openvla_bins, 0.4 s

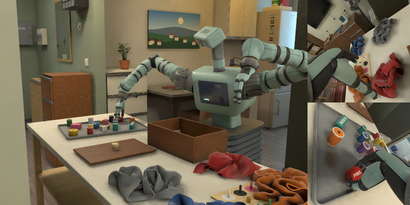R -201 91 1850, -1 98 18, -35 16 -92, 35, tips 13 15 105, 18 63 106, 4 62 105. L 313 -15 1115, 0 98 17, 50 -15 86, 81, tips 13 10 103, 18 -89 104, 3 -90 105. Base. Camera 442, 0 -98 -17

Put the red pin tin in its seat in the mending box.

128 121 126 128 128 128 54 129 138 126 128 122 127 128 126 128 128 128 128 128 128 128 255 128 128 128 128 128 128 128 128 128 128 128 128
